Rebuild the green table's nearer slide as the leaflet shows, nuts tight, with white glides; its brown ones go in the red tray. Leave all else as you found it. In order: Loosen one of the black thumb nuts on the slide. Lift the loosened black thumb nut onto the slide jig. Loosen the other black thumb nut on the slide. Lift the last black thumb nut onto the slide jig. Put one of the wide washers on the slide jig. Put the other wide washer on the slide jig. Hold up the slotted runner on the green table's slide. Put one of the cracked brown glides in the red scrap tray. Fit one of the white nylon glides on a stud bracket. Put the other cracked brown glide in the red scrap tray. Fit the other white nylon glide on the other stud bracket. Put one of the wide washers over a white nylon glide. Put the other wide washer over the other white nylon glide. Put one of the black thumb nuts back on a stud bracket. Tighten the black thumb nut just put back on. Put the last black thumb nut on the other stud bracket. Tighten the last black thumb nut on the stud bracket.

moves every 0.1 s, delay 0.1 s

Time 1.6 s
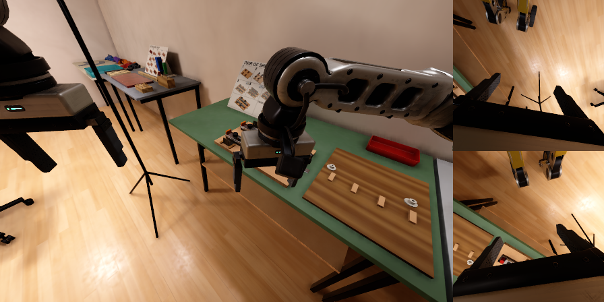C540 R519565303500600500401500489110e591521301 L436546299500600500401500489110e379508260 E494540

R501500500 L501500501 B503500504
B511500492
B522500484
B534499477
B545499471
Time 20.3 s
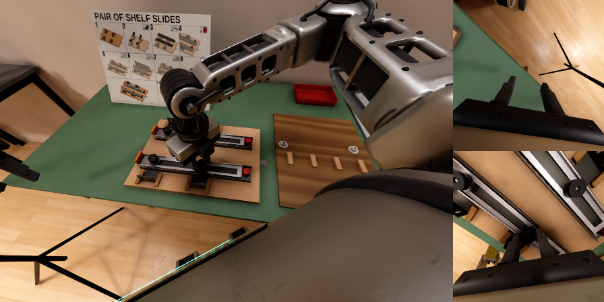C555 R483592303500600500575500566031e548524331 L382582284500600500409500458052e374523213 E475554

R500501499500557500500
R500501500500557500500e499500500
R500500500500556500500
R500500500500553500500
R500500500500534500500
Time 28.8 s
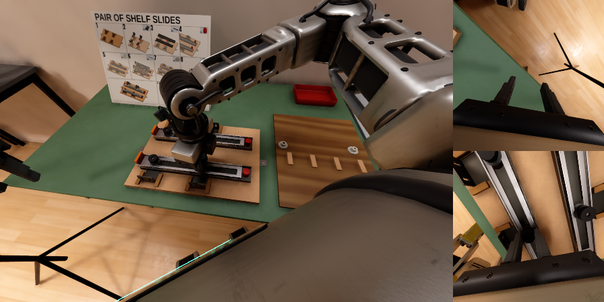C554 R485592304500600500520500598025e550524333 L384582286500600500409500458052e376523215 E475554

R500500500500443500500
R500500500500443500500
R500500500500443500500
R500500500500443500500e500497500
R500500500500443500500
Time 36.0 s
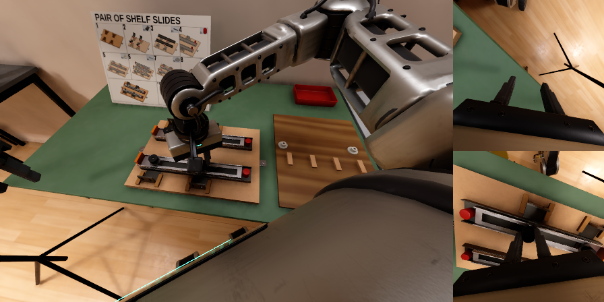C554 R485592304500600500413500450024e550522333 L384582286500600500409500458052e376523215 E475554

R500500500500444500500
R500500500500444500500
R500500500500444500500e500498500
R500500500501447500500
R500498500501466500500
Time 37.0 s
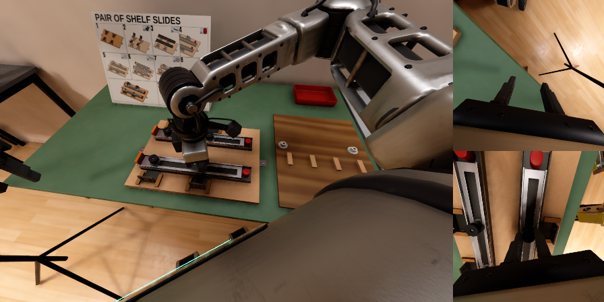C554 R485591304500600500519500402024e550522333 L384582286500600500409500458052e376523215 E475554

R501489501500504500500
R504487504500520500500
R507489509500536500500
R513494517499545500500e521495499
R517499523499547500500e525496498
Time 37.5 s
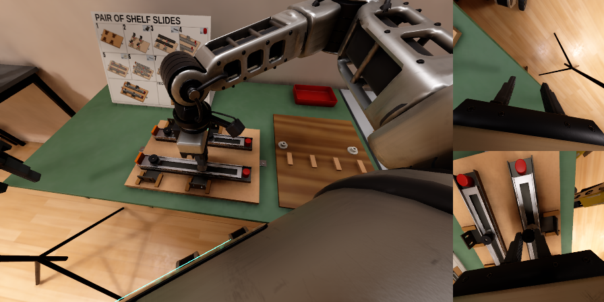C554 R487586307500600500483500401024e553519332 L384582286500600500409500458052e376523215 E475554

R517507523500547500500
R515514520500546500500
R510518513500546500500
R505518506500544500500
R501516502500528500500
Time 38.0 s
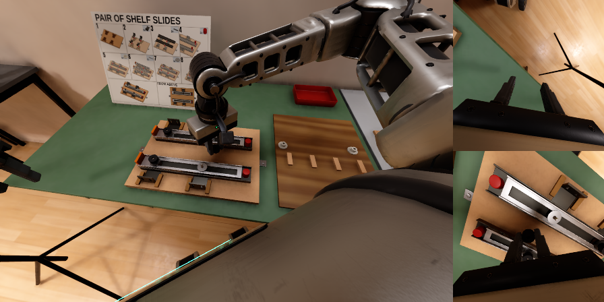C554 R494591317500600500414500449024e563521332 L384582286500600500409500458052e376523215 E475554

R500513501
R500509500
R500506499500500500510
R500503499
hold
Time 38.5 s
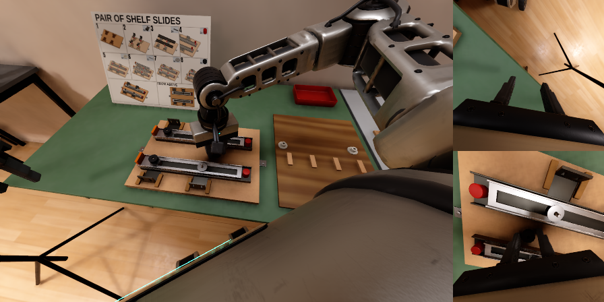C554 R495597317500600500407500464034e563525332 L384582286500600500409500458052e376523215 E475554

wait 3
R500497500
R500494500e498493499
R500490500 Le500499499
R499487500500504500503
R497484500500523500500
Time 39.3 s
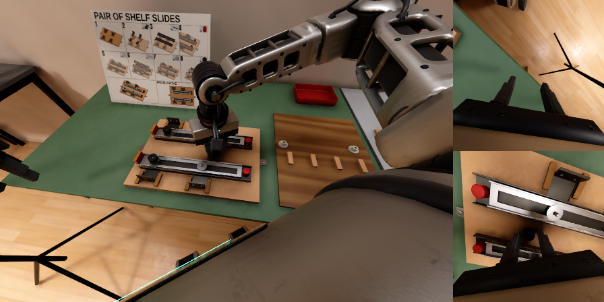C555 R492593315500600500407500464034e561521330 L382582284500600500409500458052e374522213 E475554

R494486499500543500500
R486485498500552500500
R479486497500554500500
R475489495500555500500
R474493495500555500500
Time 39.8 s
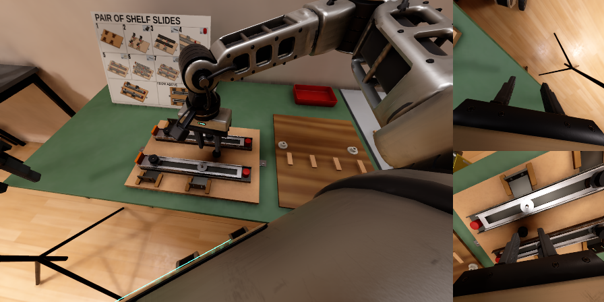C554 R489587316500600500406500535037e558519332 L384582286500600500409500458052e376522215 E475554

R473495495500554500500e471493499
R473496495500554500500
R473496495500555500500
R472496496500555501500
R472497496500555501500
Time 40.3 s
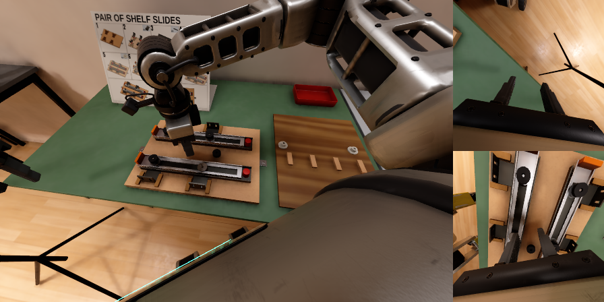C554 R475584313501600500479500598037e543516332 L384582286500600500409500458052e376522215 E475554

R473498495500555500500
R473498495500554500500e473493492
R473499495501554500500
R473501495501555500500
R474503495500555501500
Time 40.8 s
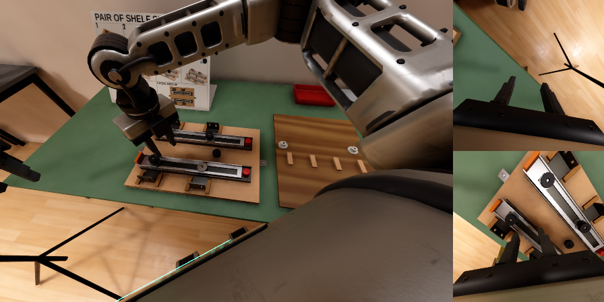C554 R460582311500600500571500570037e528513328 L384582286500600500409500458052e376522215 E475554

R479506496500555501500
R485509498500554501500
R492509499500554500500
R497506499500551500500
R499502500500533500500
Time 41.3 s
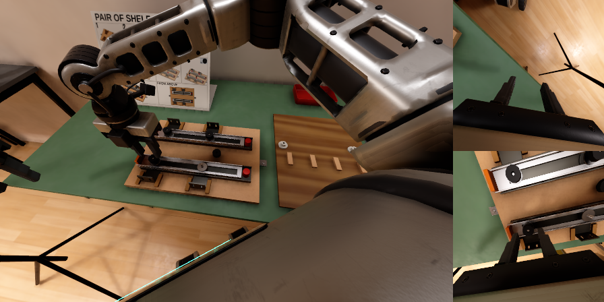C554 R450586309500600500597500477037e519514324 L384582286500600500409500458052e376522215 E475554

R500501500
hold
hold
R501507500500496500500
R501513500500493500500
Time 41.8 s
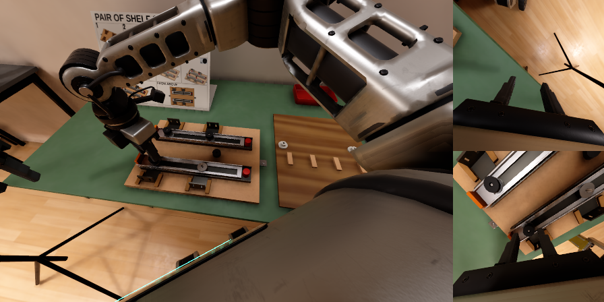C554 R450586309500600500587500450037e518513324 L384582286500600500409500458052e376522215 E475554

R501515500500491500500
R501512500500491500500
R500507500
R500503500500498500500
hold
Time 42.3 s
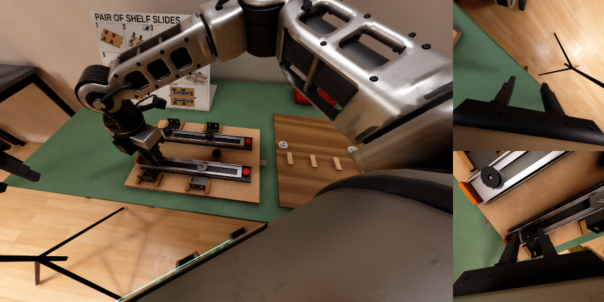C554 R450592309500600500592500462037e518517324 L384582286500600500409500458052e376522215 E475554

R500500500500500500477
hold
hold
hold
hold
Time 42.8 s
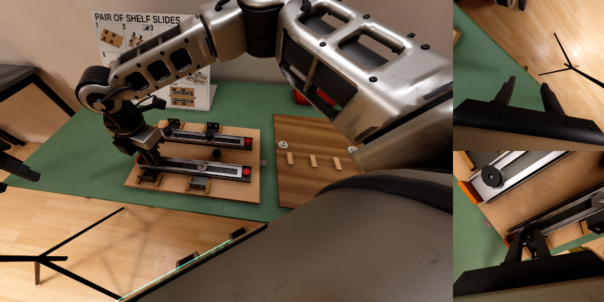C554 R450593309500600500592500462024e518517324 L384582286500600500409500458052e376522215 E475554

hold
R501499500500477500500
R501499500500454500500
R501499500500444500500
R500500500500442500500
R500500500500442500500
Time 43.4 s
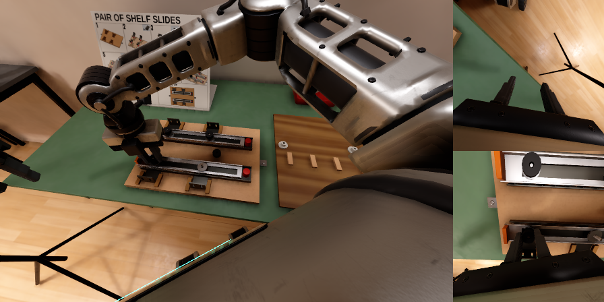C554 R450593309500600500597500524024e518519324 L384582286500600500409500458052e376522215 E475554

R501499500500443500500e502501501
R501499500500443500500
R501499500500443500500
R501499500500443500500
R501500500500443500500
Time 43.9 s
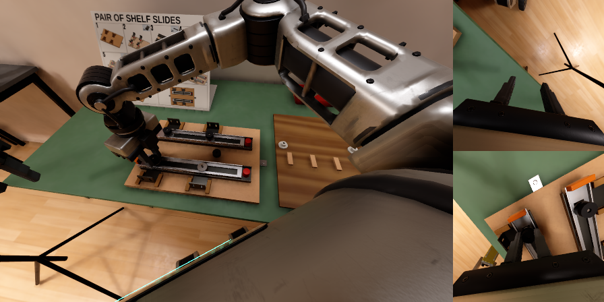C554 R450593309500600500527500596024e519521325 L384582286500600500409500458052e376522215 E475554

R501500500500444500500
R501500500500444500500
R501499500500443499500
R501499500500443499500
R501499500500443500500
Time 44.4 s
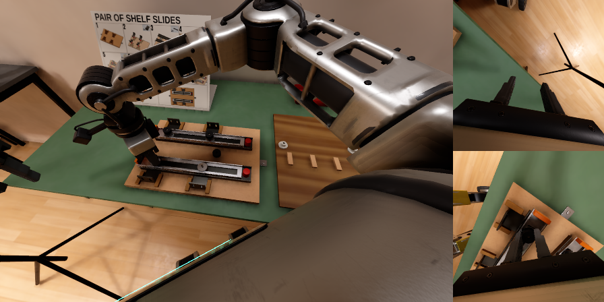C554 R450593309500600500430500572024e519523325 L384582286500600500409500458052e376522215 E475554

R501499500500443500500
R500500500500443500500e500500500
R500500500500443499500
R500499500501443500500
R501499500500443500500
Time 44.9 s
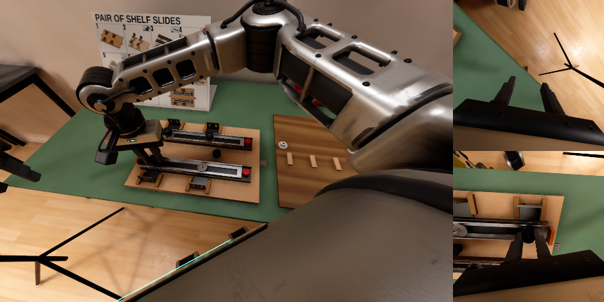C554 R450593309500600500403500475024e519524326 L384582286500600500409500458052e376522215 E475554

R501500500500443500500
R500500500500443500500
R500499500500443500500
R500499500500447500510
R500500500500467500508
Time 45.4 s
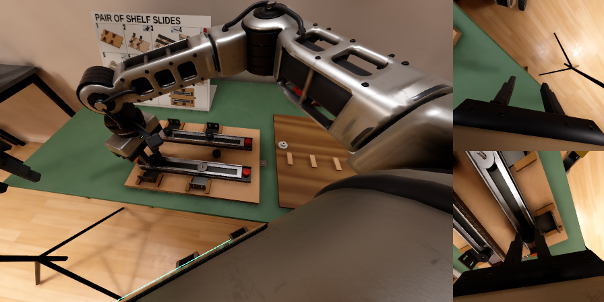C554 R450593309500600500473500404025e520526326 L384582286500600500409500458052e376522215 E475554

R500500500500488500500
hold
R500500500500504500500
R500500500500523500500
R500500500500544500500
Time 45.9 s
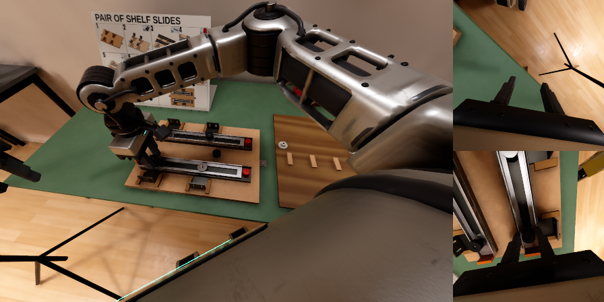C554 R450593309500600500486500401032e520526326 L384582286500600500409500458052e376522215 E475554

R500500500500555500500e498495499
R500500499500557500500
R500499500500557500500
R501500500500557500500
R500500500500557500500
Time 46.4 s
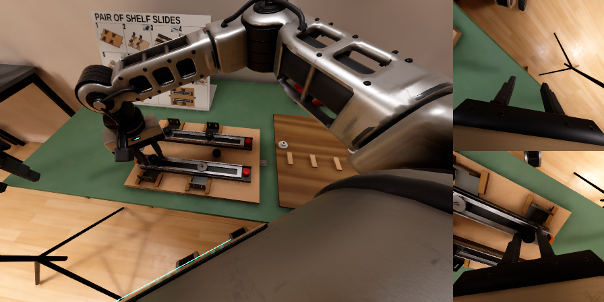C554 R450592309500600500409500459032e519524326 L384582286500600500409500458052e376522215 E475554

R500500500500556500500
R500500500500556500500
R500500500500557500500
R500500500500557501500
R500500500500557501500e501494500
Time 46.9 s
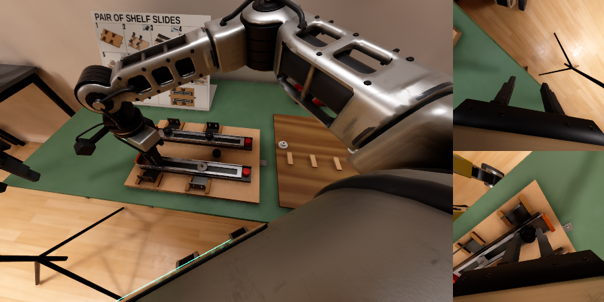C554 R450592309500600500418500558032e519523325 L384582286500600500409500458052e376522215 E475554

R500500500500557500500
R500500500500557500500
R500500500500557500500
R500500500500557500500
R500500500500556500500
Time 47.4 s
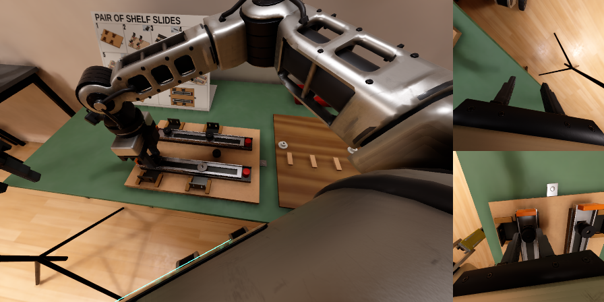C554 R450593309500600500510500600032e519521325 L384582286500600500409500458052e376522215 E475554

R500500500500556501500
R500500500500557501500
R500500500500557500500e498493498
R500500500500557500500
R500500500500557500500
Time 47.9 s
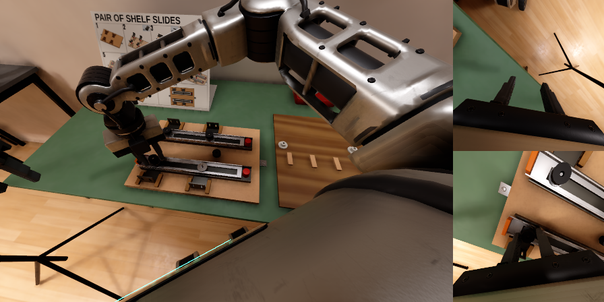C554 R450592309500600501591500542032e518519325 L384582286500600500409500458052e376522215 E475554

R500500500499557500500
R500500500500556500500
R500500500500556500500
R500500499500553500500
R500499500500534500500
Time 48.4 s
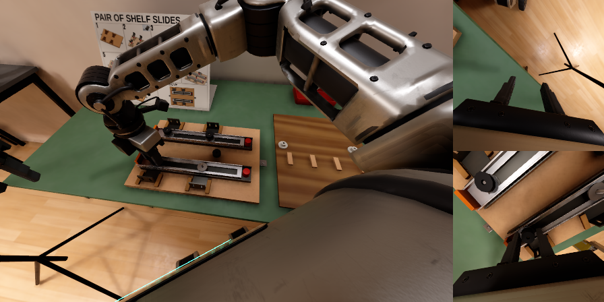C554 R450593309500600500582500443032e518516324 L384582286500600500409500458052e376522215 E475554

R500499500500513500500
hold
R500501500500500500483
hold
hold
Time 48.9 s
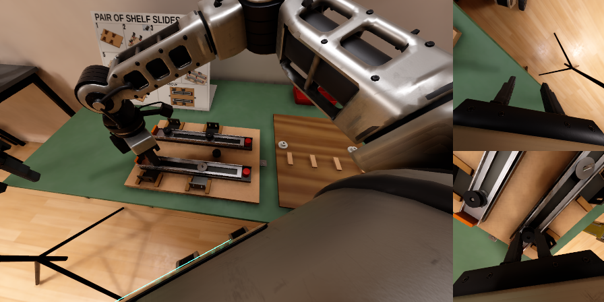C554 R450592309500600501569501427025e517515324 L384582286500600500409500458052e376522215 E475554

hold
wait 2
R501500500500476500500
R501500500500453500500
R500500500500444500500
R500500500500443500500
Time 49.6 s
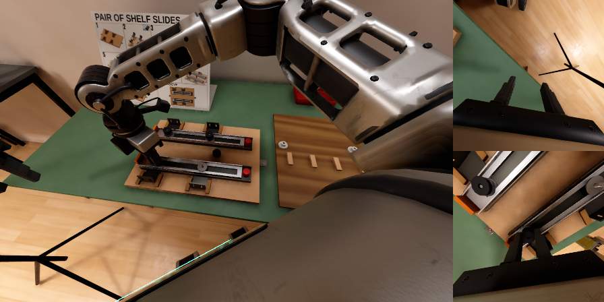C554 R450592309500600500589500454025e518517324 L384582286500600500409500458052e376522215 E475554

R500500500500443500500
R501500500500443500500
R501500500500443500500
R501500500500443500500e499501500
R501500500500443499500
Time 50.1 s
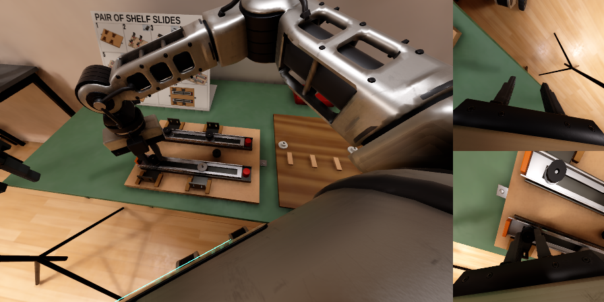C554 R450592309500600500584500554025e519520325 L384582286500600500409500458052e376522215 E475554

R501500500500443499500
R501500500500443500500
R501500500500443500500
R501500500500444499500
R501500500500444499500
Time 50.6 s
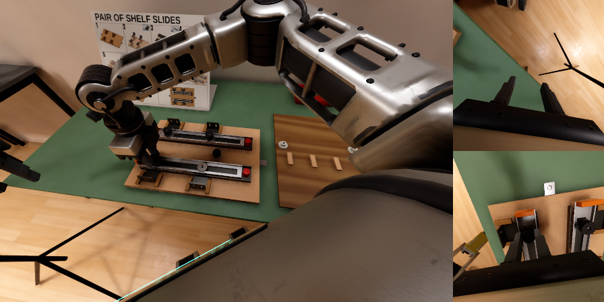C554 R450592309499600500485500599025e519522325 L384582286500600500409500458052e376522215 E475554

R501500500500443500500
R501500500500443500500
R501500500501443500500
R501500500501443500500
R500500500501443499500
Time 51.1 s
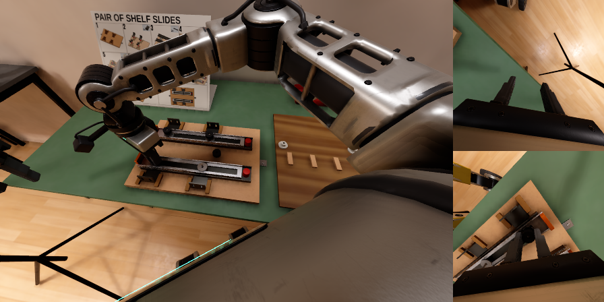C554 R450592309499600500412499547025e520523326 L384582286500600500409500458052e376522215 E475554

R500500500501443499500
R501500500500443500500
R501500500500443500500e500498500
R500500500500443500500
R500500500500443500500
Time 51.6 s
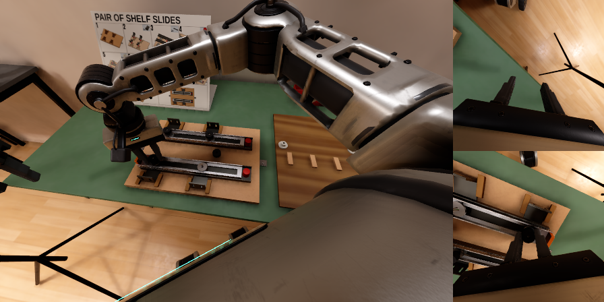C554 R450592309499600500416500447025e520524326 L384582286500600500409500458052e376522215 E475554

R500500500500444500500
R500500500500447500510
R500500500500466500507
hold
R500500500500498500500
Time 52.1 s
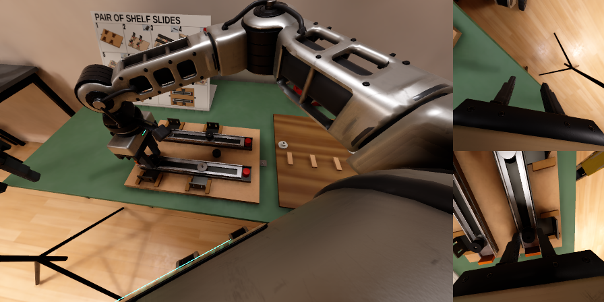C554 R450592309500600500490500400031e519525326 L384582286500600500409500458052e376522215 E475554

R500500500500504500500
R500500500500523500500
R500500500500544500500
R500500500500555500500
R500500500500557500500
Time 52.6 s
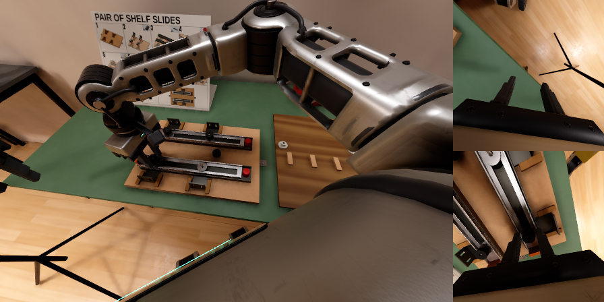C554 R450592309500600500460500408032e519525326 L384582286500600500409500458052e376522215 E475554

R500500500500557500500
R500500500500557500500
R500500500500557500500e498495499
R500500500500557500500
R500500500500557500500
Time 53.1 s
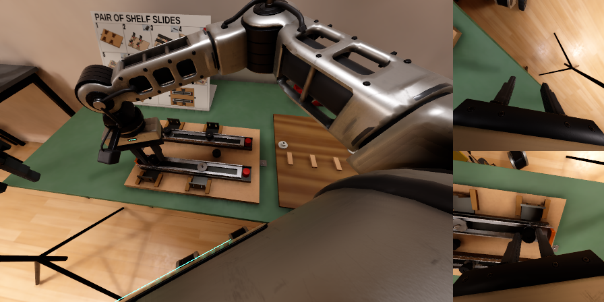C554 R450592309500600500401500489032e519524326 L384582286500600500409500458052e376522215 E475554

R500500500500557500500
R500500500500556500500
R500500500500556501500
R500500500500557501500
R500500500500557500500
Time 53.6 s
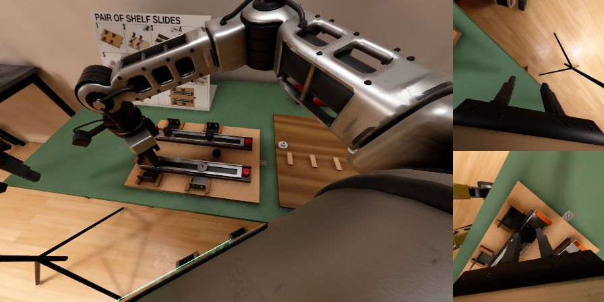C554 R450592309500600500440500580032e519523325 L384582286500600500409500458052e376522215 E475554

R500500500500557500500e499495499
R500500500500557500500
R500500500500557500500
R500500500500557500500
R500500500500556500500
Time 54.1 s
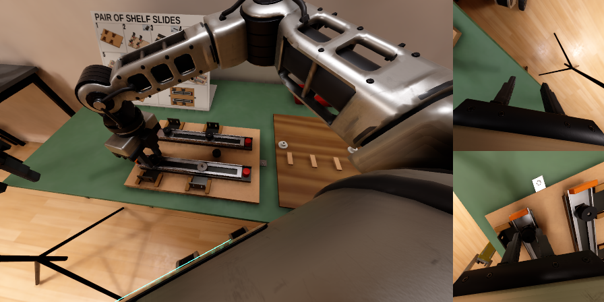C554 R450592309500600500540500592032e519521325 L384582286500600500409500458052e376522215 E475554

R500500500500556500500e500494499
R500500500500557500500
R500500500500557500500
R500500500500557500500
R500500500500557500500e499492498
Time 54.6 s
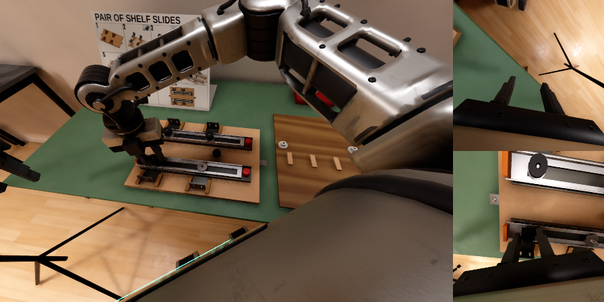C554 R450592309500600500599500512032e518518324 L384582286500600500409500458052e376522215 E475554

R500500500500557500500
R500500500500553500500
R500499500500533500500
R500500500500512500500
hold
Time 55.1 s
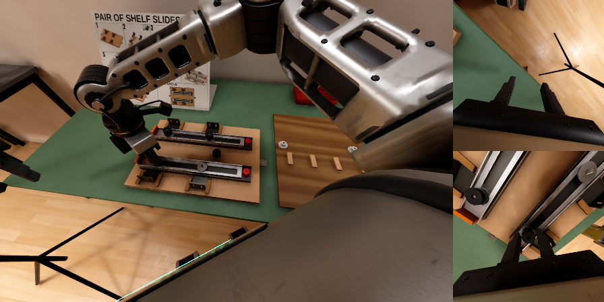C554 R450592309500600500570500429032e517515324 L384582286500600500409500458052e376522215 E475554

R500500500500500500483
hold
hold
hold
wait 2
R500500500500477500500
